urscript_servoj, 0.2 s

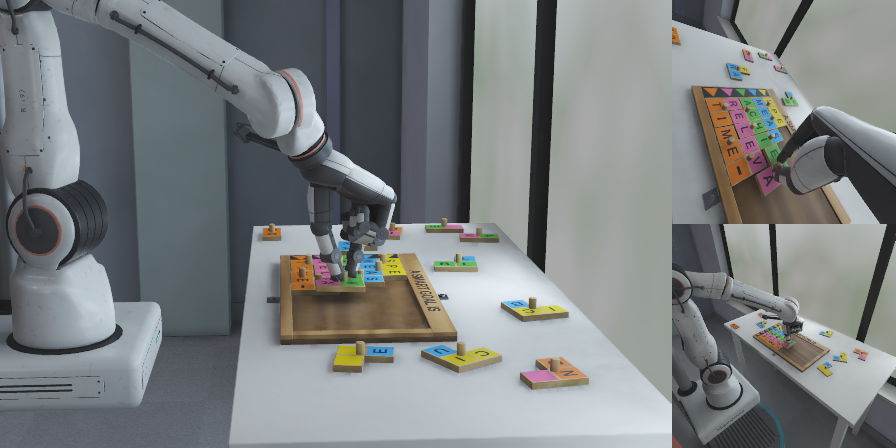R joints 17 -11 131 30 51 -94, 486 -4 56, 0 0 -100, 81 58 0, 0, tips 21 52 177, 23 79 179, 9 64 92, -14 59 81, -31 58 74. Torso joints 304. Base. Camera 384 -1474 448, 6 97 -22, 100 -6 0
servoj([0.2922, -0.1959, 2.2923, 0.5209, 0.8960, -1.6377])
rq_move(255)
set_thumb([0.021, 0.052, 0.177])
set_index([0.023, 0.079, 0.179])
set_middle([0.009, 0.064, 0.092])
set_ring([-0.014, 0.059, 0.081])
set_little([-0.031, 0.058, 0.074])
set_torso([0.304])
set_base([0.000, 0.000, 0.0000])

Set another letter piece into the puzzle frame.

servoj([0.3042, -0.1969, 2.3048, 0.5616, 0.8965, -1.6899])
set_thumb([0.022, 0.059, 0.174])
set_index([0.024, 0.072, 0.176])
set_middle([0.009, 0.063, 0.092])
set_ring([-0.014, 0.059, 0.082])
set_little([-0.030, 0.058, 0.075])
set_base([0.000, 0.000, 0.0001])
